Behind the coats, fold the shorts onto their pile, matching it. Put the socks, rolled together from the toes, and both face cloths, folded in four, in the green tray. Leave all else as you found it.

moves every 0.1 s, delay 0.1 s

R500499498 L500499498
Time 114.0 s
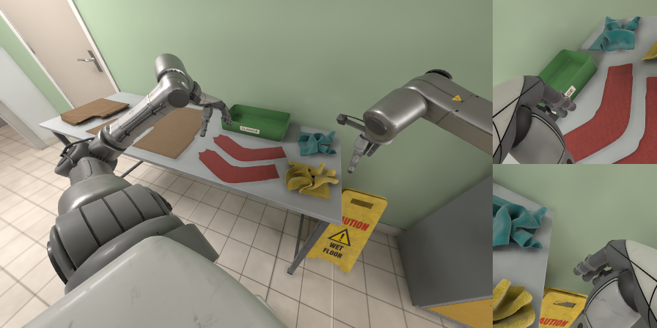C544 R592593356500600500568500573104t509490633i525612635m507613635r489613631e622547263 L472584389500600500432500427104t509510633i525388635m507387635r489387631e390580334 E544544

E510497
E535490
R500499499 E569480
E602471
E621466
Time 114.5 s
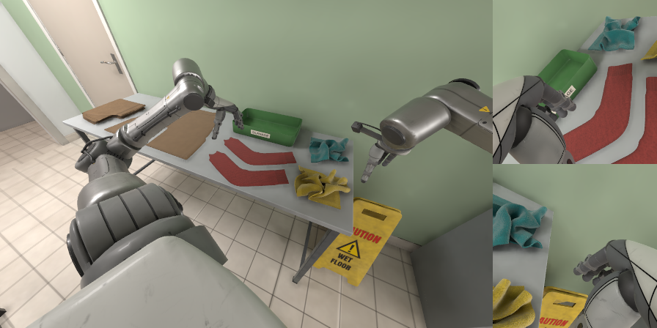C542 R605594345500600500576500565104t509490633i525612635m507613635r489613631e625547249 L490585391500600500424500435104t509510633i525388635m507387635r489387631e401581345 E550542

E623465
E606470
E573479
hold
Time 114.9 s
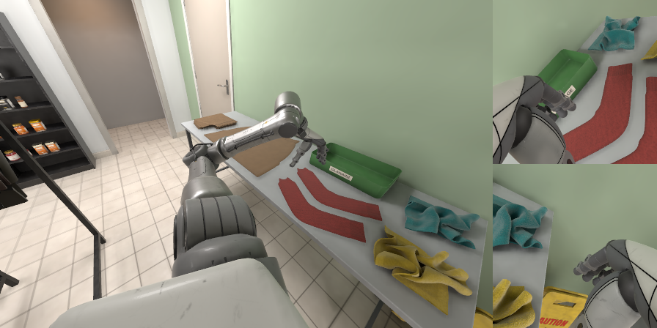C533 R648597275500600500599500517104t509490633i525612635m507613635r489613631e616550182 L573588373500600500401500483104t509510633i525388635m507387635r489387631e474584379 E581533

hold
hold
hold
hold
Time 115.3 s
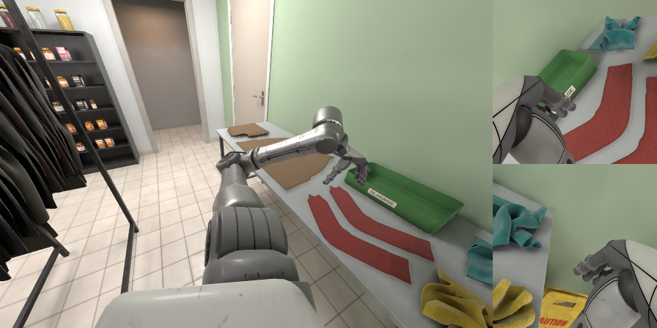C532 R651597261500600500600500508104t509490633i525612635m507613635r489613631e611551172 L586588366500600500400500492104t509510633i525388635m507387635r489387631e487584381 E586531

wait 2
B501503506
B504511519
L499499501 B508522536
B511532552
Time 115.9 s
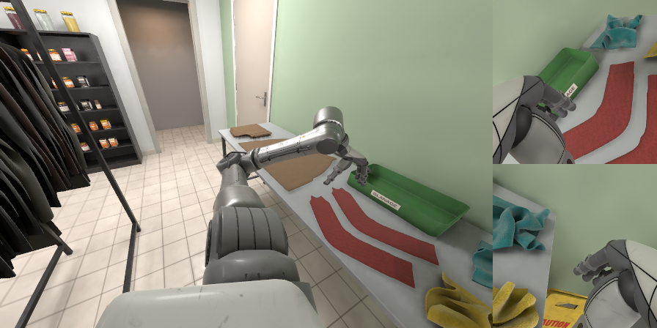C531 R652597261500600500600500508104t509490633i525612635m507613635r489613631e613551177 L586588366500600500400500492104t509510633i525388635m507387635r489387631e486585384 E586532

B513539563
B513543570
B513543571
B513541567
